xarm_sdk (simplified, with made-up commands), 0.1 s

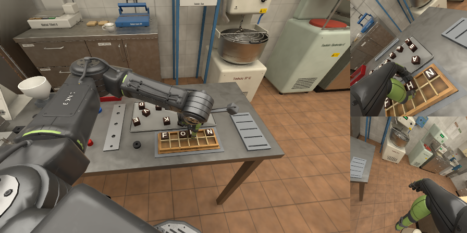R 391 -412 348, 0 0 -100, 100 0 0, 96, tips 15 -12 123, 21 106 124, 4 106 125, -13 107 122, -28 104 102. L 430 130 38, -9 -6 -99, -86 -51 11, 25, tips 15 -25 125, 24 -65 126, 6 -65 126, -10 -43 57, -22 -41 52. Base. Head 27 47. Camera 93 34 485, 61 31 -73, 45 -89 0
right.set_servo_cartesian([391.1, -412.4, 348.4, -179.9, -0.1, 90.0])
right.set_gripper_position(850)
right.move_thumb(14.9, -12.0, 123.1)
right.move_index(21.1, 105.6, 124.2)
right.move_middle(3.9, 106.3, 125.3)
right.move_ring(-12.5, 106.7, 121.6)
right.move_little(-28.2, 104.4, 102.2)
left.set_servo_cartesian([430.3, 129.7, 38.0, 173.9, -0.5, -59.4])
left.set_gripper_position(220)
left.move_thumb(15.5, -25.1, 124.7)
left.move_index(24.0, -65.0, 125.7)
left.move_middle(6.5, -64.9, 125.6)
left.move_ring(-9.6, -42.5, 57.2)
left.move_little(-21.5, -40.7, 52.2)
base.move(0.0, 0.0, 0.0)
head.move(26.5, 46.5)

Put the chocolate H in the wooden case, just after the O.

right.set_servo_cartesian([391.1, -412.6, 348.2, -179.9, -0.1, 90.0])
left.set_servo_cartesian([430.4, 129.5, 38.0, 173.9, -0.4, -59.4])
left.set_gripper_position(242)
left.move_thumb(15.5, -23.1, 124.7)
left.move_index(24.0, -67.0, 125.7)
left.move_middle(6.5, -66.9, 125.7)
left.move_ring(-9.7, -42.7, 57.1)
left.move_little(-21.2, -40.7, 52.2)
